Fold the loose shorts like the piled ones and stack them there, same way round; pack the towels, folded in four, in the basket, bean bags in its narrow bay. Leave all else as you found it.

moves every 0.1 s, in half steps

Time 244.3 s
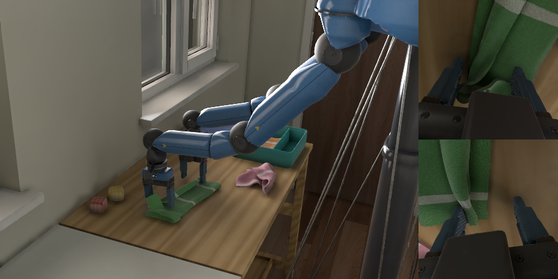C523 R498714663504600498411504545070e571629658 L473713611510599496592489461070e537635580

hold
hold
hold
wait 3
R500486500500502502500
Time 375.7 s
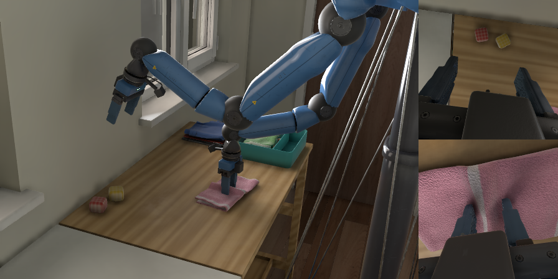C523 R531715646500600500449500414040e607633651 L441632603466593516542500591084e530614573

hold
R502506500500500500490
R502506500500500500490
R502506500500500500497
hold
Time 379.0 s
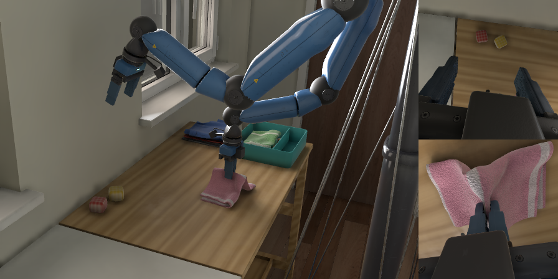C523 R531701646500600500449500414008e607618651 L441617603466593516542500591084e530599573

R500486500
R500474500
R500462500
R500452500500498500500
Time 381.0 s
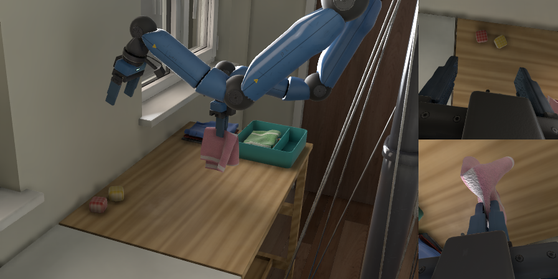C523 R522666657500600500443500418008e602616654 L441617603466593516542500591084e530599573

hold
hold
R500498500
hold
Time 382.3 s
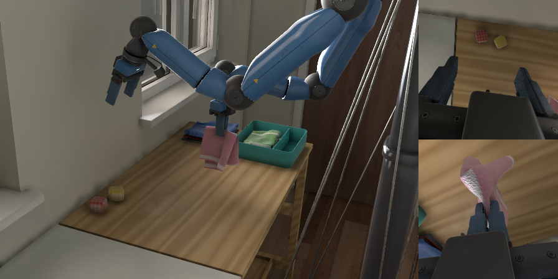C523 R522665659500600500438500421008e601616654 L441617603466593516542500591084e530599573

R498488533500532500500
R499488536500536500500
R501488536500536500500
R503488536500536500500
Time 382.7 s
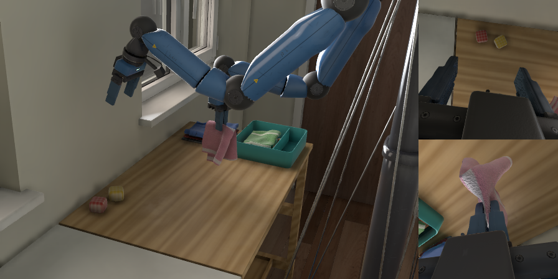C523 R522663665500600500422500437008e600615657 L441617603466593516542500591084e530599573

R502490534502534500500
R502490534502534500500
R502490534500536500500
R504492534500536500500
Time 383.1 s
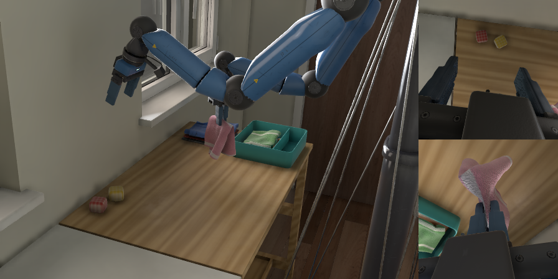C523 R522661674500600500407500463008e600615659 L441617603466593516542500591084e530599573

R507492535500536500500
R506492533500534500500
R506494533500534500500
R508494533500536500500
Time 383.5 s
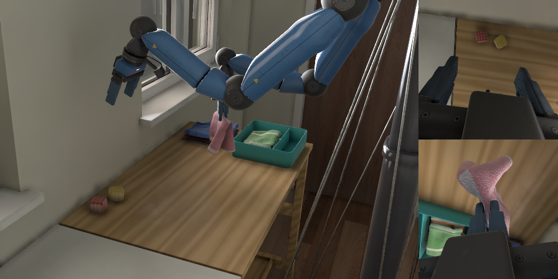C523 R523659681500600500401500485008e600615662 L441617603466593516542500591084e530599573

R508494533500536498500
R508494533502534498500
R508496533502534500500
R510496533500536500500
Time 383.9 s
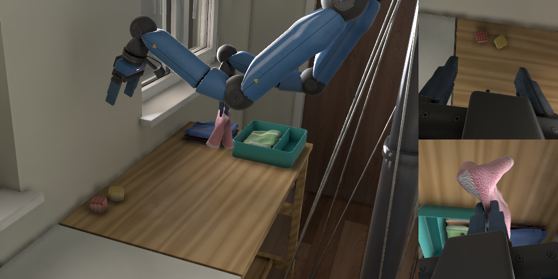C523 R525658689500600500401500515008e599614664 L441617603466593516542500591084e530599573

R510496533500536500500
R510496533500534500500
R510496533500534500500
R512496533500536500500
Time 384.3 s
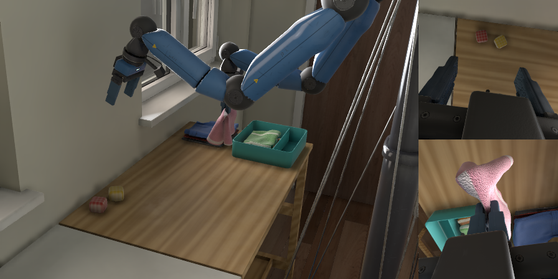C523 R527658696500600500409500540008e600614667 L441617603466593516542500591084e530599573

R512496533500536500500
R514496532500534500500
R514498532502534500500
R516498534502536500500
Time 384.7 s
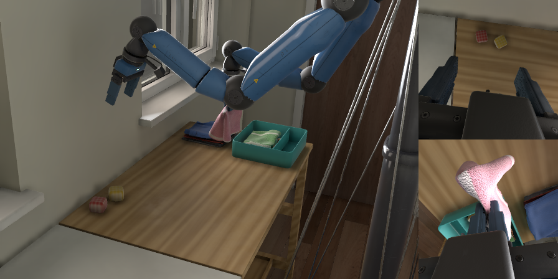C523 R530657703500600500420500561008e600614669 L441617603466593516542500591084e530599573

R520496532500536500500
R524496533500534500500
R524498533500534500500
R526498531500536500500
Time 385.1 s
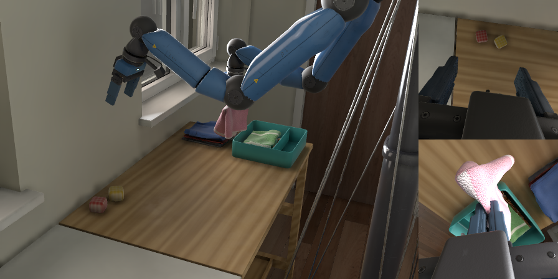C523 R535657711500600500442500581008e602614671 L441617603466593516542500591084e530599573

R530498530500536500500
R532498530500534500500
R532498530500534500500
R532498530500536500500
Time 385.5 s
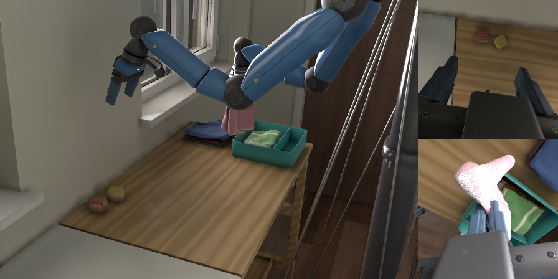C523 R542656718500600500465500594008e605615673 L441617603466593516542500591084e530599573

R532498528500536500500
R532498528502534500500
R534500528502534498500
R534500526500536498500
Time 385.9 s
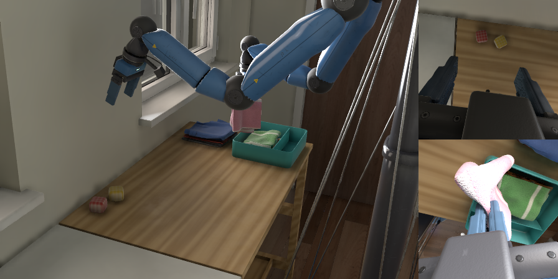C523 R549656724500600500491500600008e608616674 L441617603466593516542500591084e530599573

R536498526500536500500
R537498523500534500500
R537500523500534500500
R539500523500536500500
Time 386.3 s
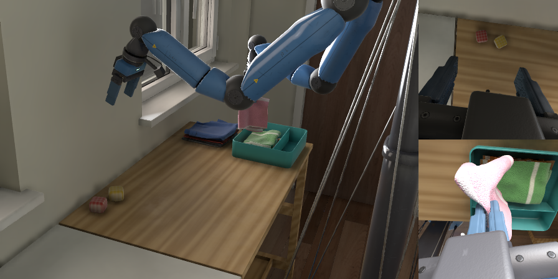C523 R557656730500600500518500598008e612616675 L441617603466593516542500591084e530599573

R539498521500534500500
R530498516502528500500
R522500511502520500500
R513500504500510500500
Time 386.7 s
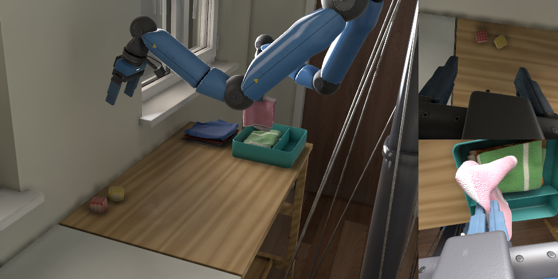C523 R563656734500600501538499592008e614617675 L441617603466593516542500591084e530599573

hold
hold
hold
hold
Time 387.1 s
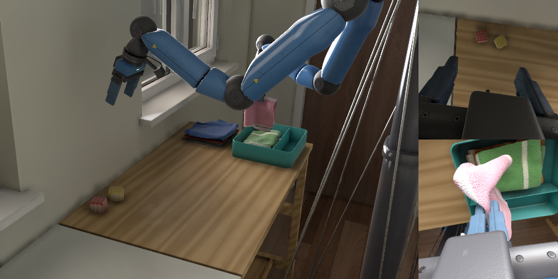C523 R564656734500600500539500592008e615617675 L441617603466593516542500591084e530599573

hold
hold
hold
hold
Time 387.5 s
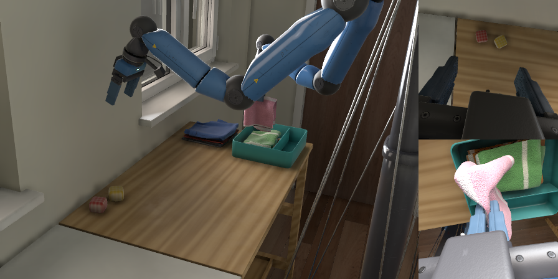C523 R564656734500600500539500592008e615617675 L441617603466593516542500591084e530599573

hold
hold
hold
hold
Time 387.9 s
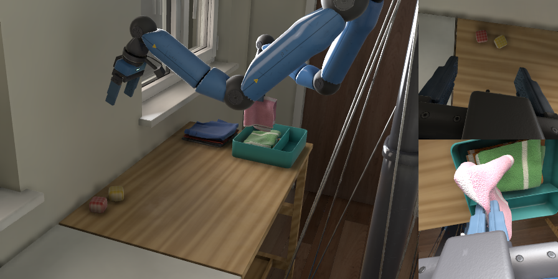C523 R564656734500600500539500592008e615617675 L441617603466593516542500591084e530599573

hold
hold
R505500511506502497500
R511500523511502495500
R514502534517500492500
